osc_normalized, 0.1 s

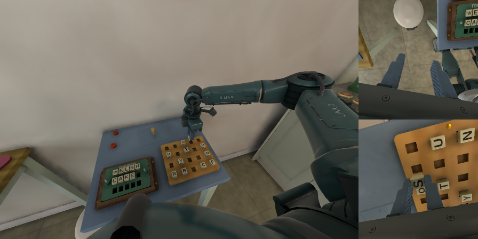R 458 -186 71, -1 0 -100, -100 -1 1, 21. L 341 335 284, 0 1 -100, -32 -95 -1, 44. Base. Camera 110 -25 498, 72 -22 -65, -29 -96 0

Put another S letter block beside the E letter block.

[-0.042, 0.114, 0.019, 0.000, 0.000, 0.000, 0.73, 0.000, 0.000, 0.000, 0.000, 0.000, 0.000, 0.20, 0.000, 0.000, 0.000]
